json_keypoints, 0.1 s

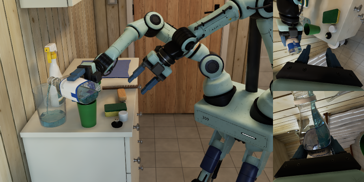R 599 -270 185, 89 45 -8, -9 1 -100, 67. L 408 -164 173, 55 -46 -70, -50 49 -71, 53. Camera 1064 549 579, -62 -68 -41, -73 68 -3
{"right": {"points": [492.7, -324.3, 194.8, 603.4, -270.5, 229.0, 595.3, -269.6, 142.0]}, "left": {"points": [342.9, -108.9, 256.5, 390.4, -146.3, 146.6, 426.5, -182.3, 198.7]}}

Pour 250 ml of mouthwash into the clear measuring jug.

{"right": {"points": [491.8, -322.1, 189.7, 601.9, -266.1, 218.9, 595.2, -271.0, 136.9]}, "left": {"points": [342.7, -108.8, 256.6, 390.2, -146.2, 146.7, 426.4, -182.2, 198.9]}}
